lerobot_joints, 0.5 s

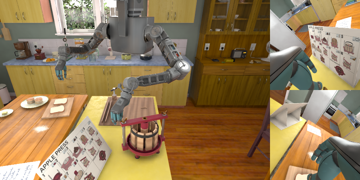R joints -33 48 28 128 61 -64 -8, 391 -398 1202, 1 1 -100, 94 34 1, 36, tips 15 22 124, 24 72 126, 6 72 125, -10 40 66. L joints 33 47 -48 99 34 -59 37, 582 247 1131, 0 0 -100, -99 12 0, 15, tips 15 -27 124, 15 -69 125, 7 -44 74, -10 -40 66. Torso joints 739. Base. Camera 1208 697 1692, -79 -43 -44, -48 88 0
{"right_j1.pos": -33.1, "right_j2.pos": 48.2, "right_j3.pos": 28.0, "right_j4.pos": 127.8, "right_j5.pos": 60.8, "right_j6.pos": -63.8, "right_j7.pos": -8.1, "right_grip.pos": 37, "right_thumb_x.pos": 14.6, "right_thumb_y.pos": 21.8, "right_thumb_z.pos": 124.2, "right_index_x.pos": 23.5, "right_index_y.pos": 72.3, "right_index_z.pos": 125.6, "right_middle_x.pos": 6.0, "right_middle_y.pos": 72.2, "right_middle_z.pos": 125.0, "right_ring_x.pos": -9.9, "right_ring_y.pos": 40.5, "right_ring_z.pos": 65.7, "left_j1.pos": 33.2, "left_j2.pos": 47.3, "left_j3.pos": -48.2, "left_j4.pos": 99.0, "left_j5.pos": 33.7, "left_j6.pos": -58.7, "left_j7.pos": 36.9, "left_grip.pos": 15, "left_thumb_x.pos": 15.1, "left_thumb_y.pos": -26.5, "left_thumb_z.pos": 124.4, "left_index_x.pos": 15.2, "left_index_y.pos": -68.5, "left_index_z.pos": 125.4, "left_middle_x.pos": 6.6, "left_middle_y.pos": -43.9, "left_middle_z.pos": 74.2, "left_ring_x.pos": -9.9, "left_ring_y.pos": -40.0, "left_ring_z.pos": 65.7, "t1.pos": 738.5, "forward.pos": 0.0, "left.pos": 0.0, "turn_left.pos": 0.0}

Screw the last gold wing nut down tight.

{"right_j1.pos": -33.1, "right_j2.pos": 48.2, "right_j3.pos": 28.0, "right_j4.pos": 127.8, "right_j5.pos": 60.8, "right_j6.pos": -63.8, "right_j7.pos": -8.1, "right_grip.pos": 37, "right_thumb_x.pos": 14.6, "right_thumb_y.pos": 21.5, "right_thumb_z.pos": 124.4, "right_index_x.pos": 23.5, "right_index_y.pos": 72.6, "right_index_z.pos": 125.8, "right_middle_x.pos": 6.0, "right_middle_y.pos": 72.4, "right_middle_z.pos": 125.1, "right_ring_x.pos": -9.9, "right_ring_y.pos": 40.5, "right_ring_z.pos": 65.8, "left_j1.pos": 27.0, "left_j2.pos": 50.3, "left_j3.pos": -46.1, "left_j4.pos": 109.2, "left_j5.pos": 24.3, "left_j6.pos": -66.9, "left_j7.pos": 52.7, "left_grip.pos": 10, "left_thumb_x.pos": 15.3, "left_thumb_y.pos": -31.3, "left_thumb_z.pos": 122.9, "left_index_x.pos": 15.5, "left_index_y.pos": -62.3, "left_index_z.pos": 124.0, "left_middle_x.pos": 6.6, "left_middle_y.pos": -43.9, "left_middle_z.pos": 73.2, "left_ring_x.pos": -9.9, "left_ring_y.pos": -40.0, "left_ring_z.pos": 65.8, "t1.pos": 738.5, "forward.pos": 0.0, "left.pos": 0.0, "turn_left.pos": 0.0}
